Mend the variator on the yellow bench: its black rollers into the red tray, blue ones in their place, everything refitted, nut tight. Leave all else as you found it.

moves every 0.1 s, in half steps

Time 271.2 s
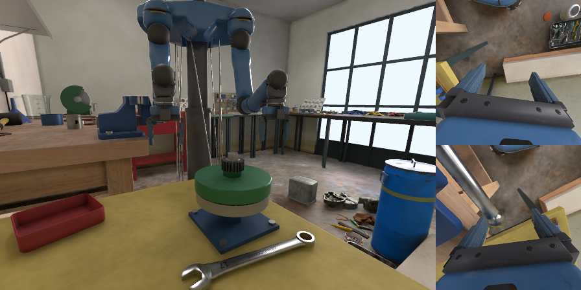C512 R455541431500600500598500521094e433507504 L557541455500600500598500521094e537508528

R500500500500500500460
R503498499496502498460
R509494495493504497460
R523486486491508496500
R541476472491516496460
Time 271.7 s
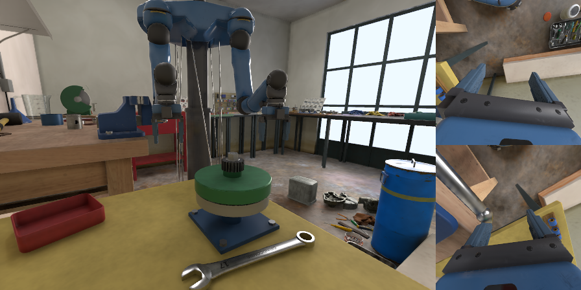C512 R458539428502600495599499516068e433507504 L557541455500600500598500521094e537508528

R541474472493524497460
R526478481497530497469
R514482489498532495500
R506484492496534494500
R504484495496534494500
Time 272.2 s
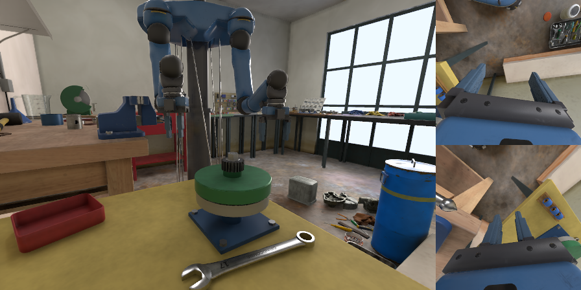C512 R464534424504599490599495486030e436506499 L557542455500600500598500521094e537508528

R504484495496534494500
R504484495496534494500
R503482493498534495500
R502482495498534495500
R502482495497534492500
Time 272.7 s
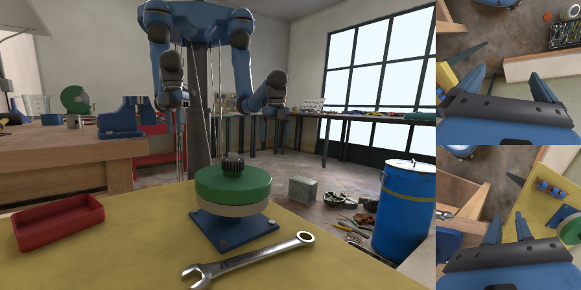C512 R465529422505599485589489455030e437505499 L557542455500600500598500521094e537508528

R502484495495534491500
R502482495495534491500
R502482496497534492500
R502482495497534492500
R502486495499528493500
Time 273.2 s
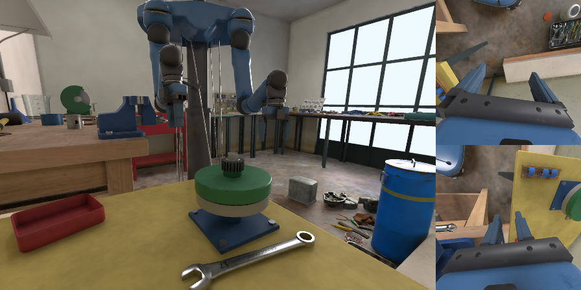C512 R466524421508598480569480430030e437505499 L557541455500600500598500521094e537508528

R502490496500522496500
R501492498501514498500
hold
hold
hold
R500494500 L500492500
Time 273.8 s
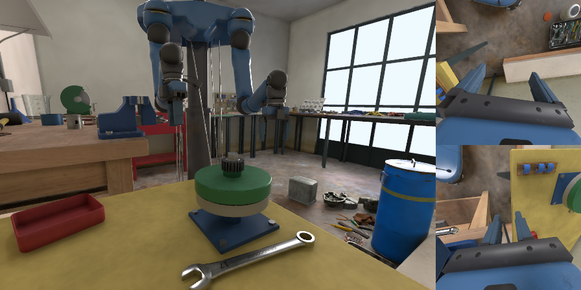C512 R466523420507598480562480424030e437505498 L557541455500600500598500521094e537508528

R500480500e500482500 L500478500e500482500
R500464500e499464502 L500464500e500464500
R499454502e499456502 L499456502e500456500
R499456502e499458502 L499456502e500458500
R499464502e498460504 L499462502e499460502
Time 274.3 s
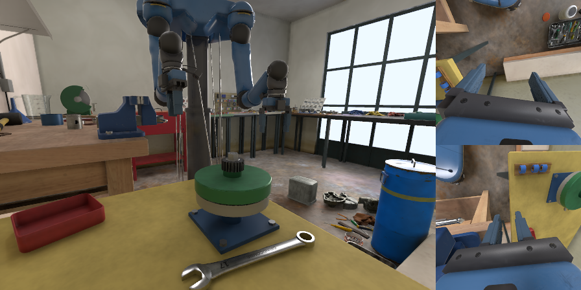C512 R466514420507598480562480425030e437496497 L557532455500600500598500521094e537499528

R500478500e498472504 L500478500e499472502
hold
hold
hold
hold
